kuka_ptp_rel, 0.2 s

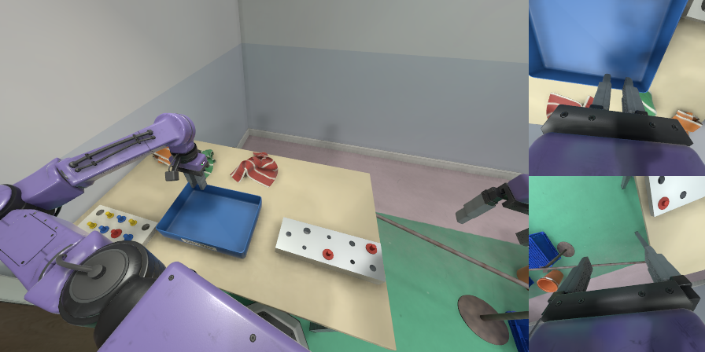R joints 152 46 33 97 -21 -101 59, 498 -311 1040, 0 0 -100, 0 100 0, 94. L joints 87 101 102 128 -43 -120 80, 348 410 930, -1 -1 -100, -21 98 0, 23. Torso joints 675. Base. Head 28 48. Camera 120 37 1389, 59 31 -74, 47 -88 0

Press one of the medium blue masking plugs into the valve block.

R: PTP_REL {A1 -0.04, A2 0.00, A3 0.00, A4 0.02, A5 -0.05, A6 0.06, A7 0.00}
L: PTP_REL {A1 -0.49, A2 6.58, A3 -0.22, A4 -1.34, A5 -0.65, A6 0.92, A7 -8.44}
